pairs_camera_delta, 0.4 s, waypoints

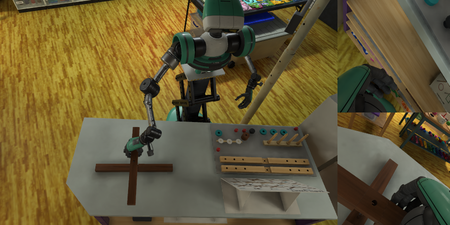R -192 238 1220, -7 64 77, -99 2 -11, 33, tips 16 22 124, 21 70 126, 4 70 125, -12 69 121, -27 68 109. L 515 -67 1610, -86 51 5, -49 -80 -34, 56, tips 15 -11 124, 21 -82 125, 4 -83 125, -12 -82 121, -28 -85 109. Base. Camera 2077, 8 -59 -80

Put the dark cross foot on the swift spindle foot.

R: position x=+0 y=+3 z=+3 rotation rx=-0.3 ry=+0.0 rz=+0.0 grip=-15 thumb thumb_x=+0 thumb_y=+47 thumb_z=-22 index index_x=-1 index_y=-27 index_z=-9 middle middle_x=+1 middle_y=-12 middle_z=-4 ring ring_x=+0 ring_y=-6 ring_z=-1 little little_x=-1 little_y=-3 little_z=-1 | L: position x=+0 y=+0 z=+0 rotation rx=+0.0 ry=+0.1 rz=+0.0 grip=-1 thumb thumb_x=+0 thumb_y=+0 thumb_z=+0 index index_x=+0 index_y=-1 index_z=+0 middle middle_x=+0 middle_y=+0 middle_z=+0 | base forward=+0 left=+0 turn_left=+0.0
